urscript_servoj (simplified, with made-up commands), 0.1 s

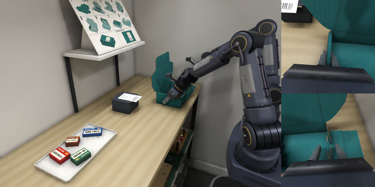R joints -19 17 -14 109 -35 23 24, 538 -198 64, 58 5 -81, 9 -100 0, 48. L joints -56 43 -37 100 -29 24 56, 551 30 26, 58 5 -81, 9 -100 0, 13. Torso joints 372. Base. Camera 107 912 528, 52 -74 -42, -82 -57 -1
right: servoj([-0.3305, 0.3049, -0.2511, 1.9099, -0.6166, 0.3959, 0.4159])
right: rq_move(143)
left: servoj([-0.9838, 0.7590, -0.6508, 1.7490, -0.5055, 0.4117, 0.9715])
left: rq_move(224)
set_torso([0.372])
set_base([0.000, 0.000, 0.0000])

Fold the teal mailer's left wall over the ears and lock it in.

right: servoj([-0.2318, 0.2992, -0.1532, 1.7651, -0.4507, 0.6482, 0.2037])
left: servoj([-0.9876, 0.7651, -0.6602, 1.7544, -0.5100, 0.3949, 0.9797])
left: rq_move(236)
set_base([0.000, 0.000, 0.0003])
